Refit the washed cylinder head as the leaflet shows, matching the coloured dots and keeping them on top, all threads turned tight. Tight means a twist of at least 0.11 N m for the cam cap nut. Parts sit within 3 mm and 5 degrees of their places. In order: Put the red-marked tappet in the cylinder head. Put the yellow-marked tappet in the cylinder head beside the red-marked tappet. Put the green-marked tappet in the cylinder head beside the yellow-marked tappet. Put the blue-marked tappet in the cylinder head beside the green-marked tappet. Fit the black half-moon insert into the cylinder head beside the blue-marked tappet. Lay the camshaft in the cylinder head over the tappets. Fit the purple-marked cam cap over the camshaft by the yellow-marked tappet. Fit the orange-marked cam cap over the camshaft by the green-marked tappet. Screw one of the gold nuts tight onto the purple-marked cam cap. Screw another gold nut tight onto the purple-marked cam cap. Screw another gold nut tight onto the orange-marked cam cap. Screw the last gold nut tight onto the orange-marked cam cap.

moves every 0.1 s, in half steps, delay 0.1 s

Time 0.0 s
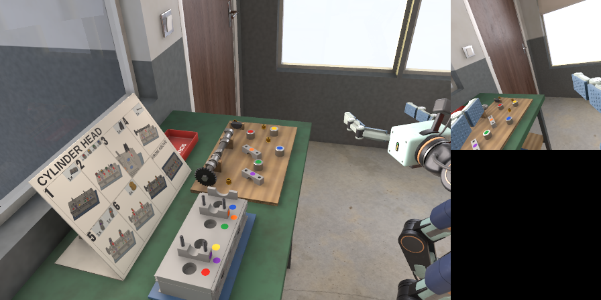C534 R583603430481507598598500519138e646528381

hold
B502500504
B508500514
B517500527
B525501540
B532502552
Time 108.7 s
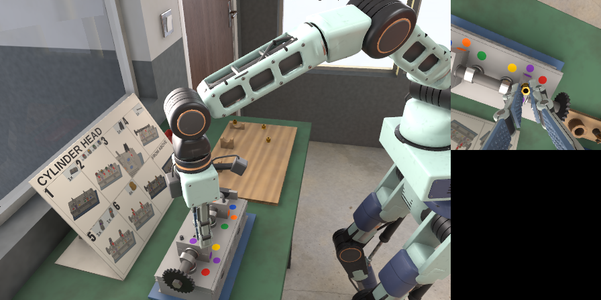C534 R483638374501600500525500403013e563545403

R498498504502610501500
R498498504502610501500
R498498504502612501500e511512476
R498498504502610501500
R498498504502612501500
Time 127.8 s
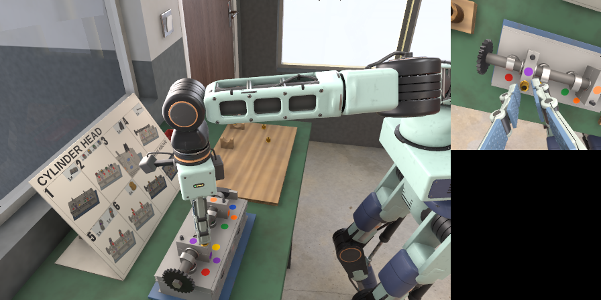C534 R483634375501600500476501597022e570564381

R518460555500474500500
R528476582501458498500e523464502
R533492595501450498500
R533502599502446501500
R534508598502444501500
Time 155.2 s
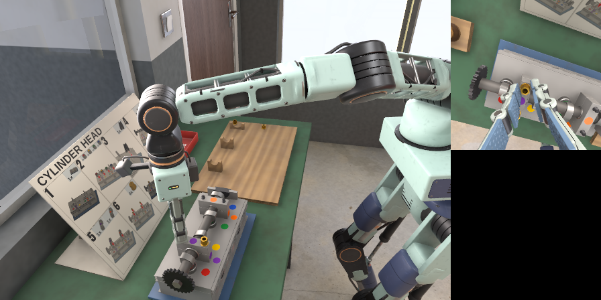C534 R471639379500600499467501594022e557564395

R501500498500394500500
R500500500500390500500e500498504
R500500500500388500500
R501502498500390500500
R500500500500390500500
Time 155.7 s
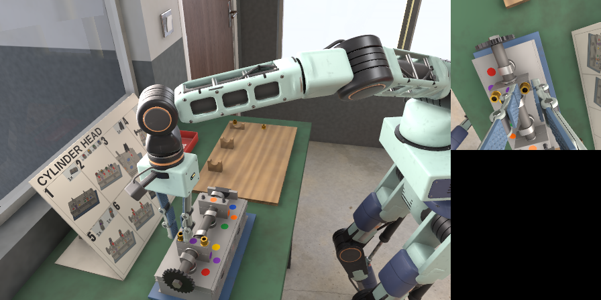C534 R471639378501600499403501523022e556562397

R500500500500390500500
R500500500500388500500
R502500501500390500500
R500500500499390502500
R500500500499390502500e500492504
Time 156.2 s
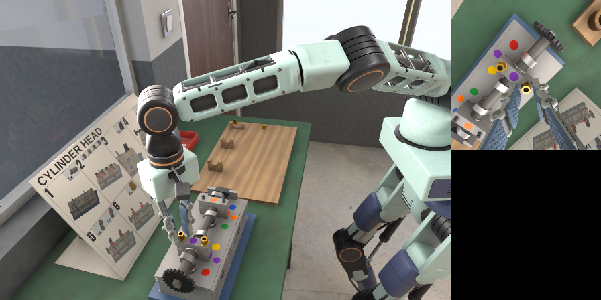C534 R471639378501600499431500428022e555560400

R500500500500390500500
R501500498502388501500
R500500500500390500500
R502500501500390500500
R500500500500388500500
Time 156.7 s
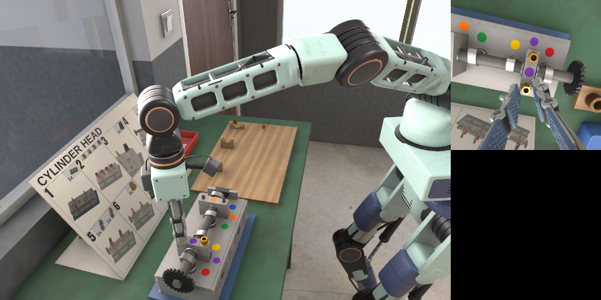C534 R471639378501600499528499404022e554558403

R501500498500390500500
R500500500500388500500
R500500500500388500500e499498506
R500500500500390500500
R501502498500390500500
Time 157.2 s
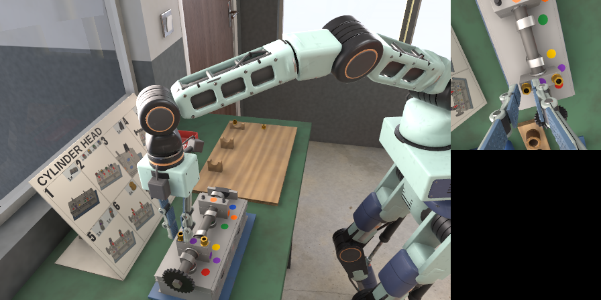C534 R471638378501600499597499477022e553557406

R500500500499390502500
R500500500499390502500
R500500500502390501500
R500500500502388501500
R500500500500388500500
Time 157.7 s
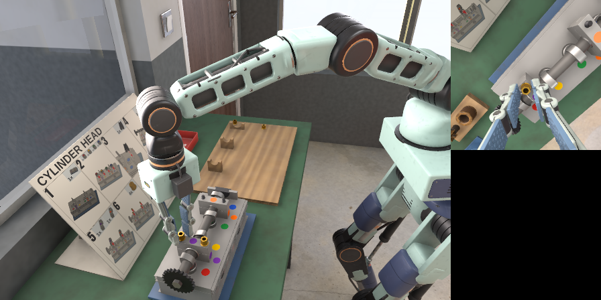C534 R471639378500600500569500573022e552555410

R500498500500390500500
R500500500500390500500e498498510
R501500498500396500500
R500500500500434500500
R499500502498476499478
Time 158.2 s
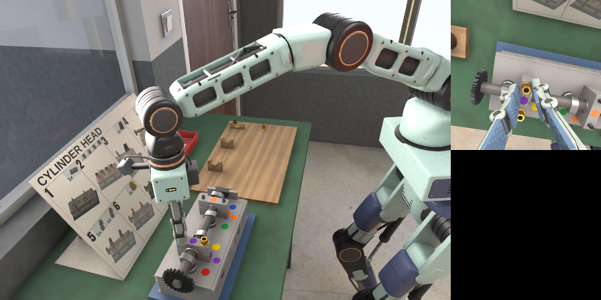C534 R471639378500600500478500597022e550555413

hold
R500500500500510500500
R500500500500546500500
R500500500500586500500
R500500500500604500500
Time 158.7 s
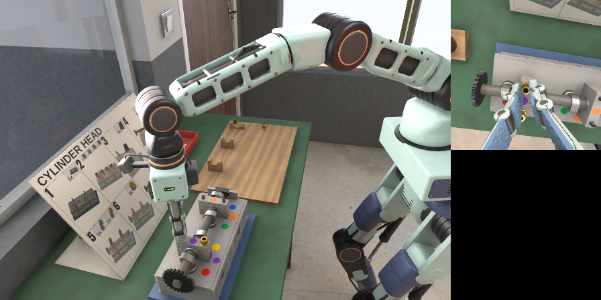C534 R471639378500600499497501600012e550555414

R500500500500606500500
R500500500500604500500
R500500500500606500500
R500500500500606500500e507504481
R500500500501608498500
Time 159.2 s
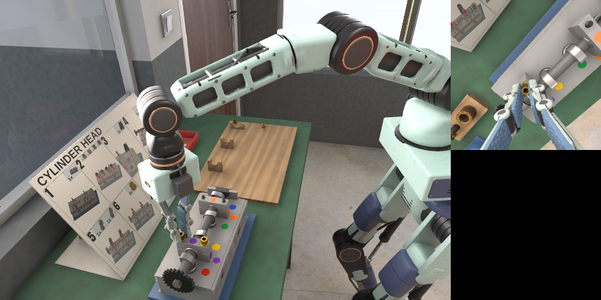C534 R471639378500600499582500557012e552555410

R500500500501606498500
R499500502500606500500
R499500502500604500500
R499500502500606500500
R499500502500608500500
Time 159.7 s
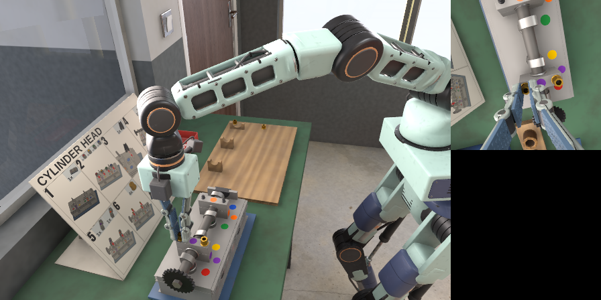C534 R471639378500600500592499461012e553556407

R499500502500606500500e506508483
R499500502500606500500
R499500502500606500500
R499500502500604500500
R499498502500604500500
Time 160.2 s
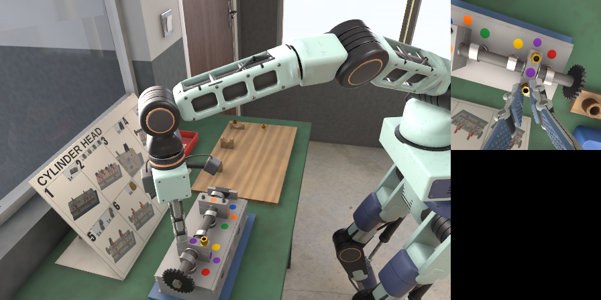C534 R471639378500600500516500401012e554558403

R499498502498606499500
R499498502498606499500
R499498502500606500500
R499498502500606500500e505510485
R499498502500608500500
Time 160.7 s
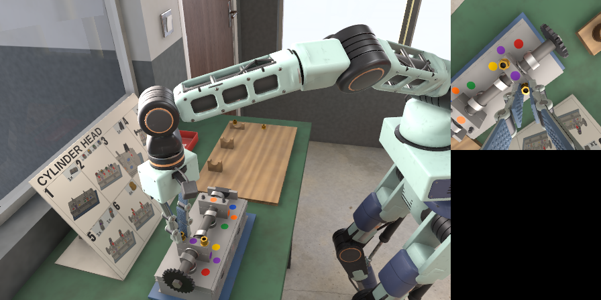C534 R471639378501600499426500432012e555559401

R499498502500608500500
R499498502500604500500
R499498502500604500500
R499498502500606500500
R499498502500608500500
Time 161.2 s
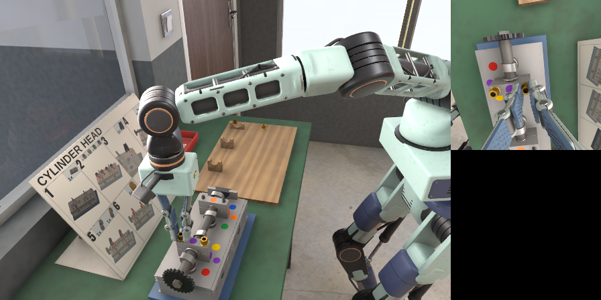C534 R471639378500600499403501526012e556561397

R499498502500606500500
R499498502500598500500e500510491
R499498502500566500500
R499498502500530500500
R499498502500514500500
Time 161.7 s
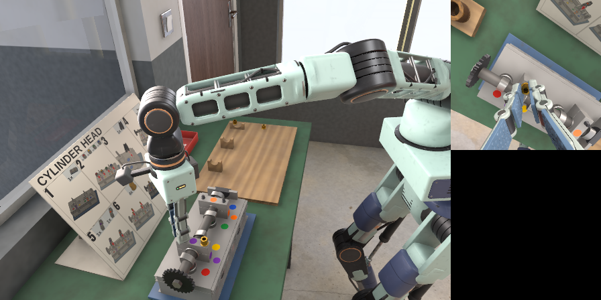C534 R471639378500600500451500587012e557563395

R499498502500512500500
R499498502500510500500
R499498502500510500500
R499498502500510500500
R499498502500510500500
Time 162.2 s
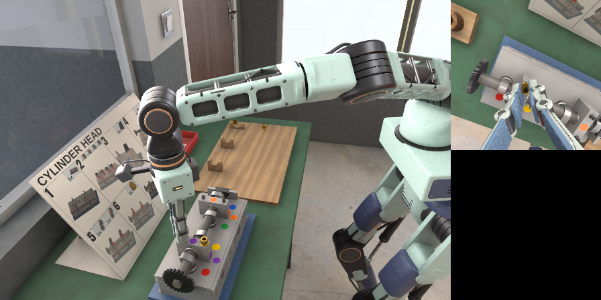C534 R471639378500600500461500592012e557564395

R499498502500510500500
R499498502500510500500
R498498504500510500500
R498498504500512500500
R498498504500512500500e500508496
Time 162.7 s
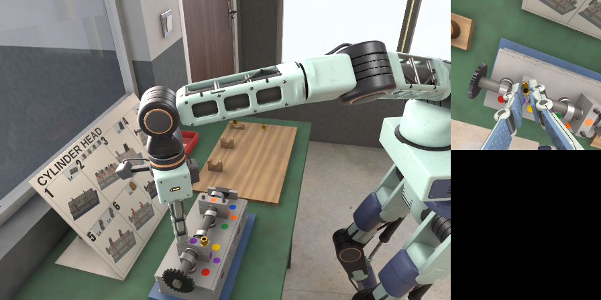C534 R471639378500600500471500596012e557564395

R498498504500510500500e500514491
R498498504500510500500e501518487
R496500509500514500500e501528485
R495502520501518498500e498554481
R493500519502516501500e496576476
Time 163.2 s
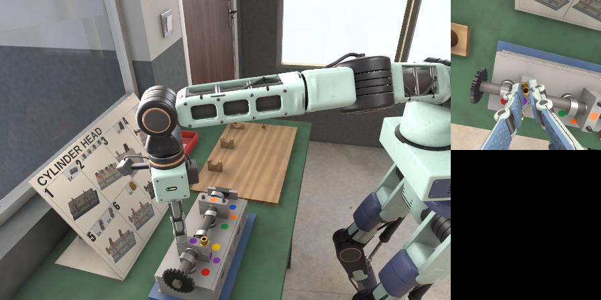C534 R471639378501600498482502598012e557568392

R495496506503508504500e498582477
R497494501e501554485
R497494501
hold
hold
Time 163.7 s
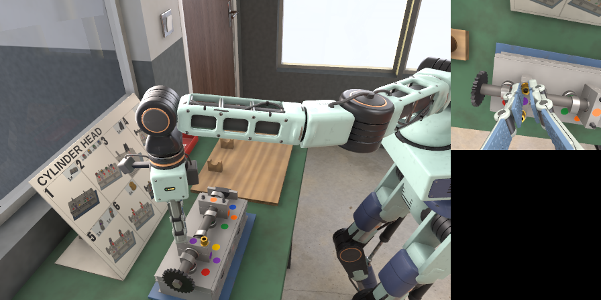C534 R471640378501600499487501599012e557583388

R496494503501498503510
R496494503501492503500
R496494503502462501500
R500500500500428500500
R500502500500412500500e497506501
R500500500502408501500
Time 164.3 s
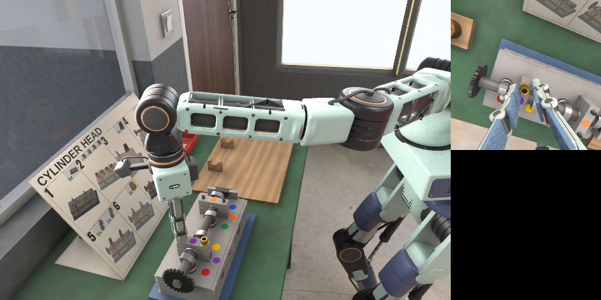C534 R471639379500600499460501591022e557582388

R500502500502408501500
R501500498500414500500
R500500500500446500500
R500500500500480500478
R500500500500498500500
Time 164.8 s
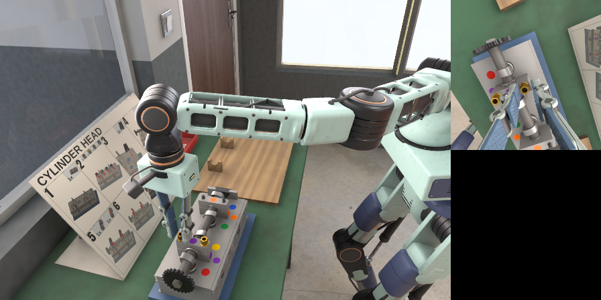C534 R471639378500600499408501539022e557582388

R500498500500504500500
R497498501499516502500e496506498
R496498500500526500500
R496498500500520500500
hold
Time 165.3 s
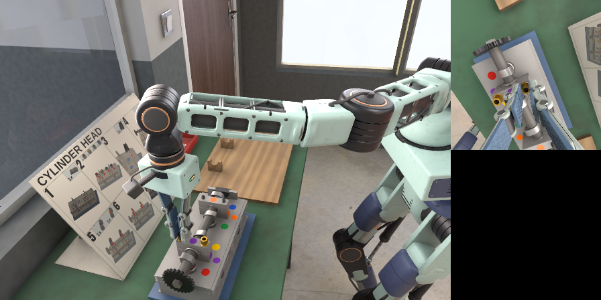C534 R471639378501600499411501546012e556583388

hold
R497498501499504502510
hold
hold
hold
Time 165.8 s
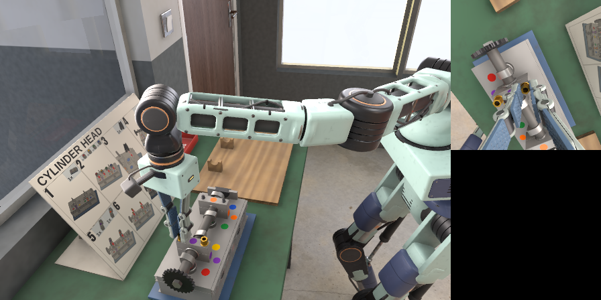C534 R471639378501600499413501548019e556582388

hold
hold
R500484500
R499468502
R503454512500498500500
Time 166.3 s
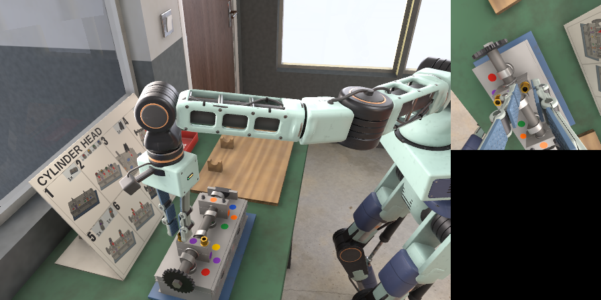C534 R471637378501600499413501549022e556582388

R510450527500496500505
R521458554500492500500
R529474580502486501500
R534490593502482501500e528472478
R536500598503480499500e526466486
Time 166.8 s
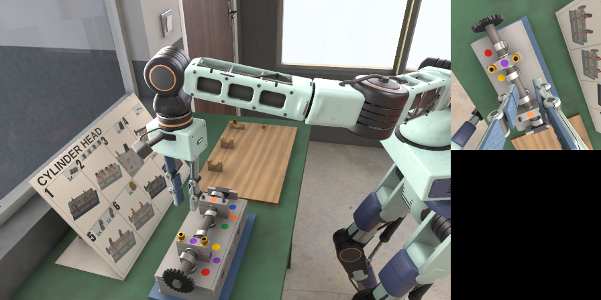C534 R475627392500600499409500542027e560575386

R537506599503478499500e518478491
R537510599503478499500e509490495
R536510598503478499500e502494501
R536510598503478499500e495494506
R535510600503480499500e490494511
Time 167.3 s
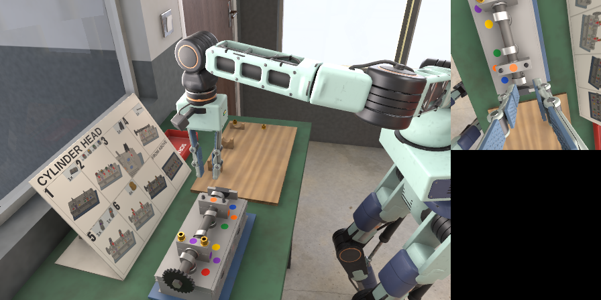C534 R485628419500600499403500522027e565570383

R536510598503480499500e486494516
R536508598503478499500e485492517
R536508598503478499500e481492522
R536508598501480498500e475492530
R535510596501480498500e476490533
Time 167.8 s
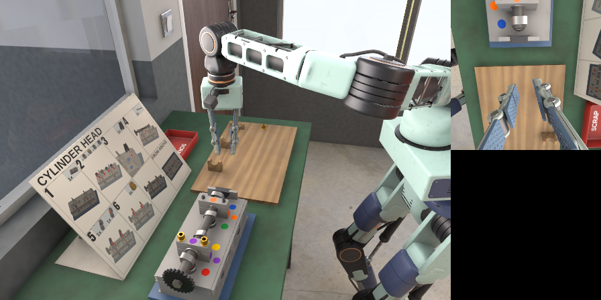C534 R495631446500600499400500503027e561567388

R534510598503478499500e475490535
R536508597503478499500e473492538
R536508597503478499500e471492544
R535510596501478498500e471492548
R535510596501480498500e470490554
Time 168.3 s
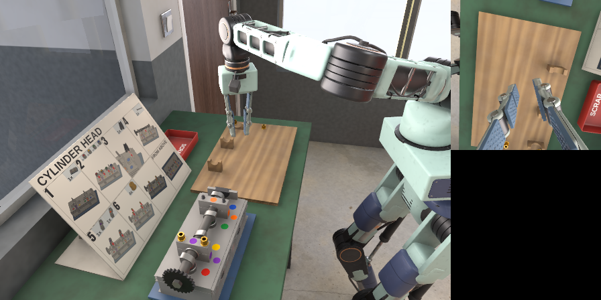C534 R505633472500600499402500482027e554564399

R534510598502480501500e471492557
R535510596502478501500e474490561
R535512596503478499500e474494565
R535514596503480499500e472502569
R535516594500480500500e475502572
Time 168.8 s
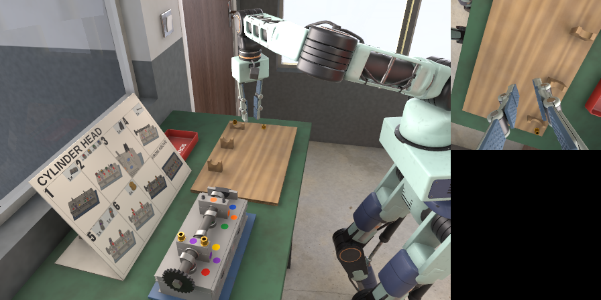C534 R514636499500600499407500463027e546562416

R534522593500478500500e478502576
R534528593502478501500e480506575
R532538588503480499500e483512574
R529548580503482499500e485520570
R523554564502486501500e486528558
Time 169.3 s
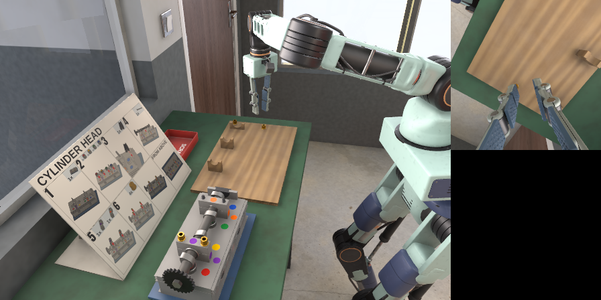C534 R523644524501600499416500445027e540563437

R515556543502490501500
R508544521
R503530508
hold
R500504500
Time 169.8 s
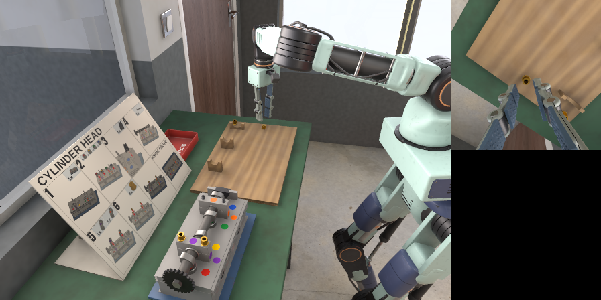C534 R526656532500600500420500440027e538569447

hold
hold
R499510497
R499522497
R500534500e495520502
R502540501e494524504
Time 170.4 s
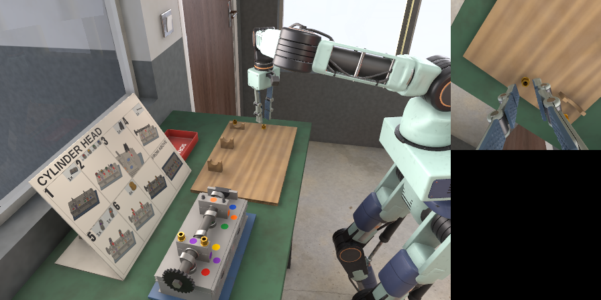C534 R526659532500600500420500440027e538570447

R500532500e495520502
R500520500
R500510500500498500500
hold
hold
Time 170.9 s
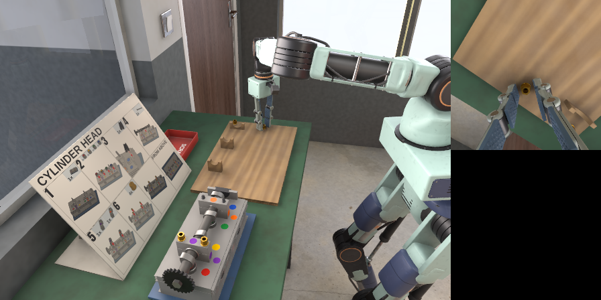C534 R526666532500600500420500440027e536574448

R498498499500500500473
hold
R500500500
hold
hold
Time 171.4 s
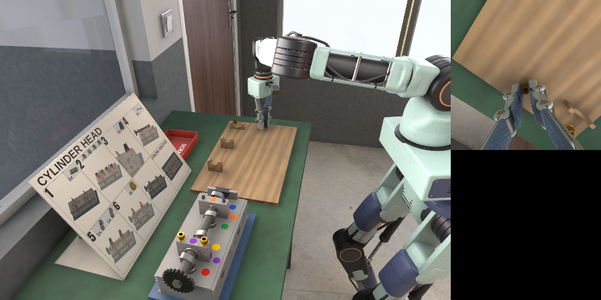C534 R526666532500600500420500440013e537574448

hold
R500500500
hold
hold
R500482500
R500462500
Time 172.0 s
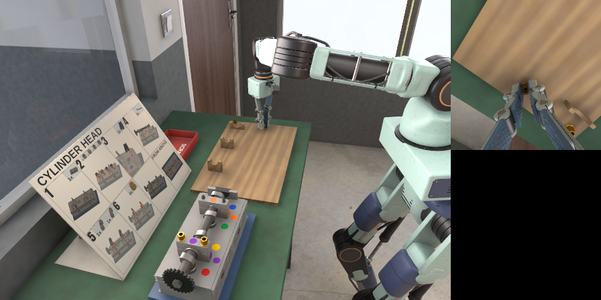C534 R526666532500600500420500440012e537574448

R500438496500496500500
R497422488500490500500e511462481
R493420468500468500500e514458465
R485432447498446499500e518456451
R480444429499432497500
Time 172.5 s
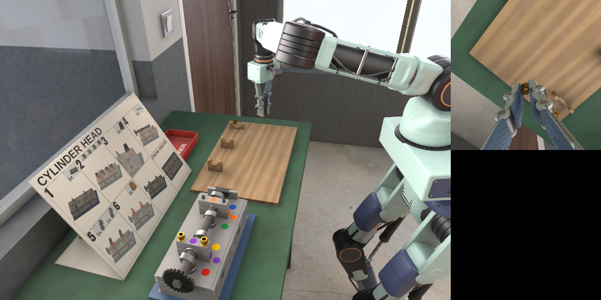C534 R526649529500600500428500431012e539565443

R478458419499426497500
R478466415500424500500e532458431
R477474412500422500500e534464432
R476478409499422497500e537466436
R476482409499422497500e541466442
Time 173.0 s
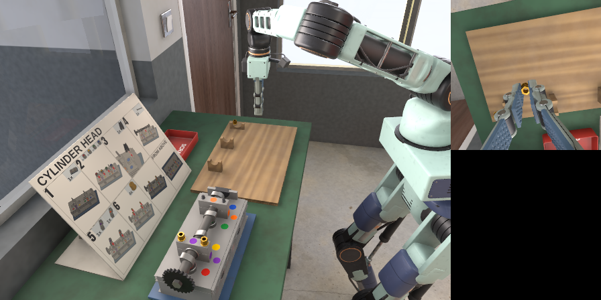C534 R520637507499600501489501401012e547553424

R474486408498422499500e543468445
R476488409500422500500e543470450
R475488407500422500500e546470453
R474490408498422499500e545472461
R476490409498422499500e542474467
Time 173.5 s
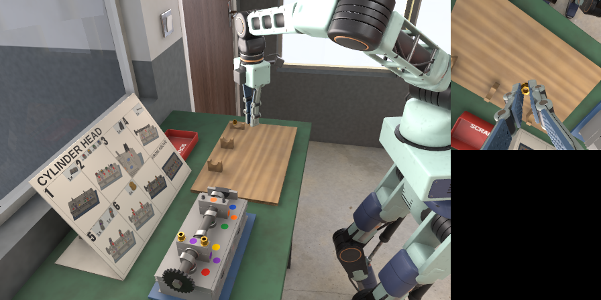C534 R513633482500600501559501420012e559544409

R476490409500422500500e543474469
R474490408500424500500e541476475
R474490408500424500500e538478480
R475492407498422499500e536480484
R476490409498424499500e532482488
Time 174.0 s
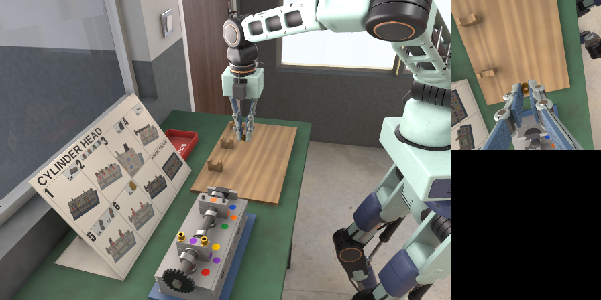C534 R506630456500600501598500481012e571538401

R475490411500424500500e527486489
R474490408499424502500e524488491
R477492408499424502500e519490493
R477492408500422500500e513492495
R474496408500422500500e505496498
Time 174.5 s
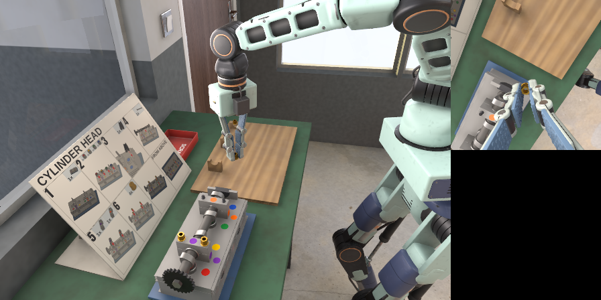C534 R500628431499600500585500552012e578534398

R475504411498426499500e499490513
R479516417498438499500e493488523
R481524432499456502500e489492524
R489528457499476502500e489498515
R495524482499490502500e491500509
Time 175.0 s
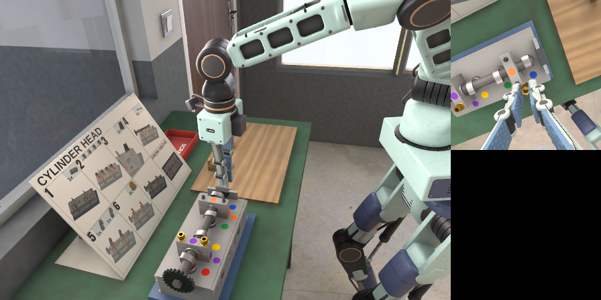C534 R494630408500600501539500592012e577533401

R499514497
hold
R500500500
hold
R500502500
R498510499499500497500
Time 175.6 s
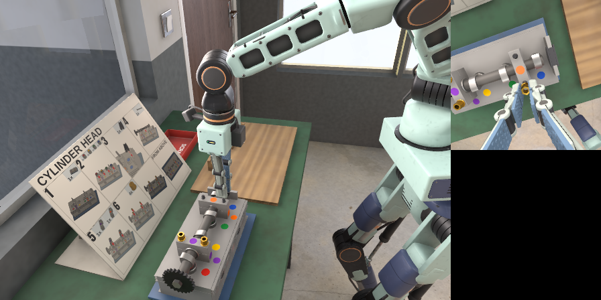C534 R493634406499600500535500594012e576533402

R496520498e485506508
R496522498e488502512
R500518500e493498510
hold
hold
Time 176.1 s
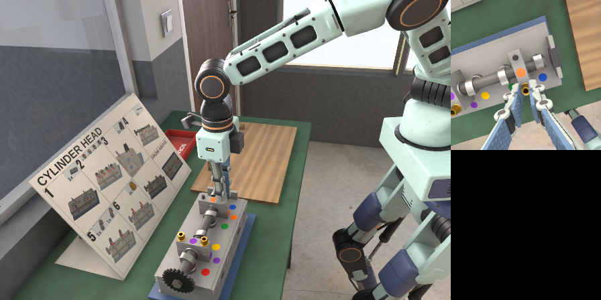C534 R493638406500600500535500594012e573534404

hold
R500502500500546500500
R500502500500592500500e504516473
R500502500500610500500
R500502500500612500500e502524468
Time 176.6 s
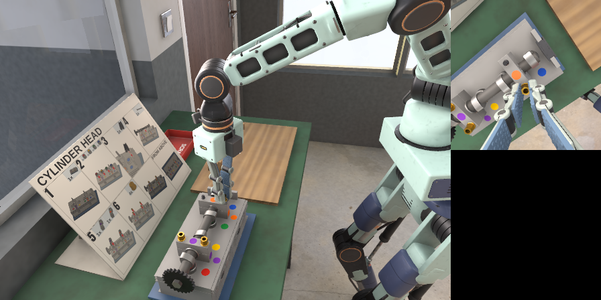C534 R493638406500600500571500570012e574535401

R500502500500612500500
R500502500500610500500e504526469
R500502500498612499500
R500502500500612500500e500528471
R500502500500612500500
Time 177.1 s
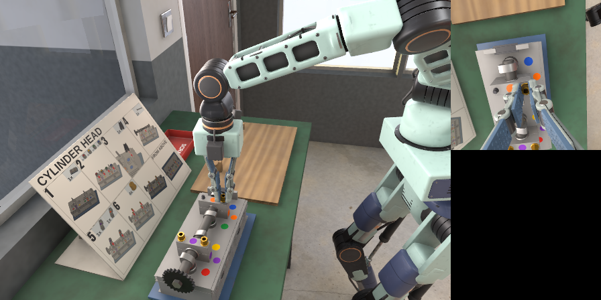C534 R493638406500600499596500473012e575541393

R500502500500612500500e500530471
R499500502500612500500
R500500500500610500500e498530477
R499500502498610499500
R498500499498610499500e499532479
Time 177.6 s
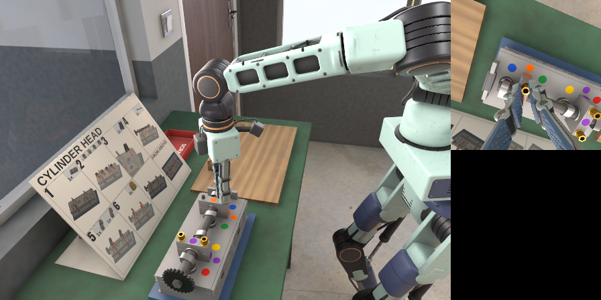C534 R493638406500600500524500403012e576548386

R497500501498608499500
R498500499500612500500e498530481
R498500499500612500500
R498500499500610500500e498526486
R497500501500610500500
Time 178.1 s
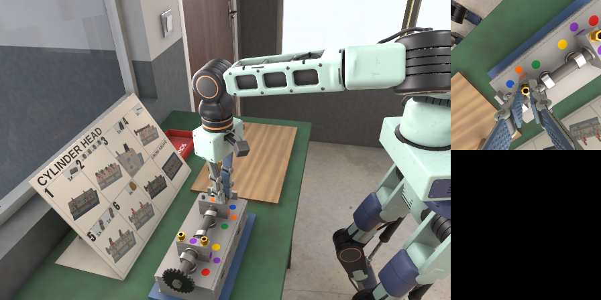C534 R493638406501600499428500430012e575556381

R497500501500612500500e497528488
R497500501498612499500
R497498501500610500500e498524490
R498498499500610500500
R498498499500610500500e498526490
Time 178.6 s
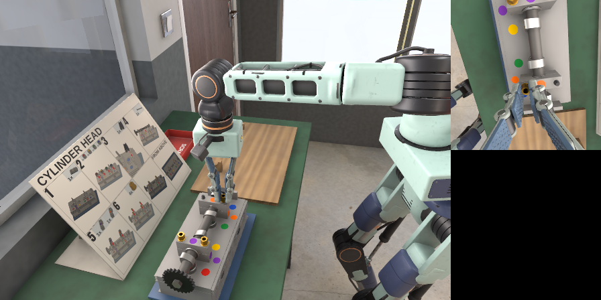C534 R493639406501600499404501527012e575562378

R498498499500612500500
R497498501500610500500e496522494
R497498501500612500500
R498498499500606500500e498520495
R498498499500574500500
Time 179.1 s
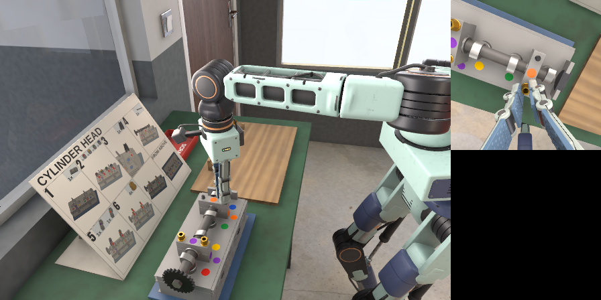C534 R493639406501600499476501597012e574568376

R498498499500544500500
R497498501499530502500
R497498501499526502500
R498498499500528500500
R498498499500528500500e496510498
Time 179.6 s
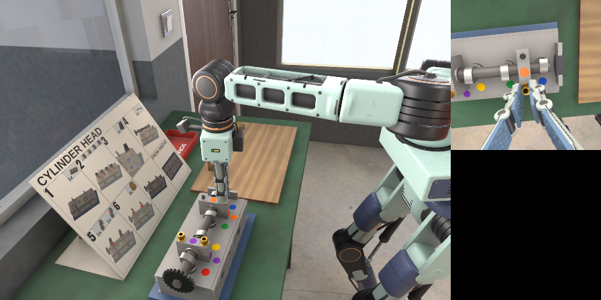C534 R493639406501600500515500599012e574571375

R496498503499528502500e493542492
R497496501499526502500e483594490
Re485582495
R496496498
hold
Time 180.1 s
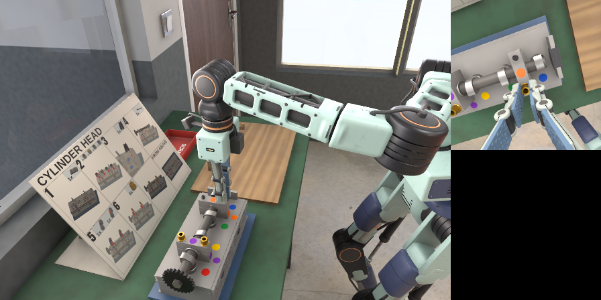C534 R493639406501600499535500594012e572585373

hold
R498496499500498500510
R498496499500490500500e502482501
R498498499499454502500e507472499
R500500500499416502500
